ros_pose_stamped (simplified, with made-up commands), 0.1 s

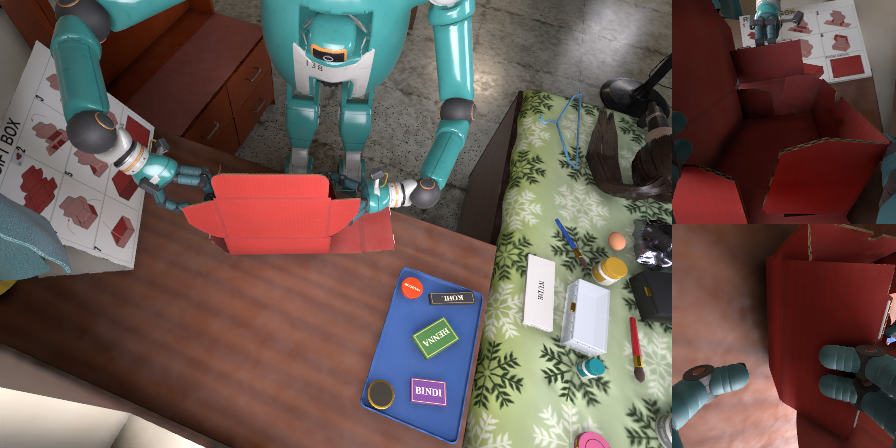R 522 -264 105, 2 59 -81, -12 81 58, 48, tips 0 -33 130, 12 32 131, -12 32 131. L 468 -1 70, 11 -99 -3, -97 -10 -20, 126, tips 0 77 143, 12 -80 142, -12 -79 142. Base. Camera 966 -8 796, -51 4 -86, -3 100 6
right_pose: {position: {x: 0.5219, y: -0.2644, z: 0.1048}, orientation: {x: -0.056, y: 0.950, z: 0.306, w: 0.030}}
right_gripper: {position: 0.0481}
right_thumb: {thumb_x: 0.0000, thumb_y: -0.0333, thumb_z: 0.1298}
right_index: {index_x: 0.0115, index_y: 0.0317, index_z: 0.1307}
right_middle: {middle_x: -0.0115, middle_y: 0.0322, middle_z: 0.1305}
left_pose: {position: {x: 0.4679, y: -0.0014, z: 0.0699}, orientation: {x: 0.483, y: -0.532, z: 0.563, w: 0.410}}
left_gripper: {position: 0.1261}
left_thumb: {thumb_x: 0.0000, thumb_y: 0.0775, thumb_z: 0.1434}
left_index: {index_x: 0.0115, index_y: -0.0799, index_z: 0.1423}
left_middle: {middle_x: -0.0115, middle_y: -0.0791, middle_z: 0.1425}
base: {forward: 0.0000, left: 0.0000, turn_left: 0.000}

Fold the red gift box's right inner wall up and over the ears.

right_pose: {position: {x: 0.5230, y: -0.2644, z: 0.1040}, orientation: {x: -0.055, y: 0.950, z: 0.306, w: 0.029}}
right_gripper: {position: 0.0484}
right_thumb: {thumb_x: 0.0000, thumb_y: -0.0334, thumb_z: 0.1299}
right_index: {index_x: 0.0115, index_y: 0.0315, index_z: 0.1308}
right_middle: {middle_x: -0.0115, middle_y: 0.0324, middle_z: 0.1306}
left_pose: {position: {x: 0.4730, y: -0.0011, z: 0.0640}, orientation: {x: 0.497, y: -0.520, z: 0.550, w: 0.424}}
left_thumb: {thumb_x: 0.0000, thumb_y: 0.0740, thumb_z: 0.1450}
left_index: {index_x: 0.0115, index_y: -0.0777, index_z: 0.1437}
left_middle: {middle_x: -0.0115, middle_y: -0.0759, middle_z: 0.1446}
base: {forward: 0.0001, left: 0.0000, turn_left: 0.000}
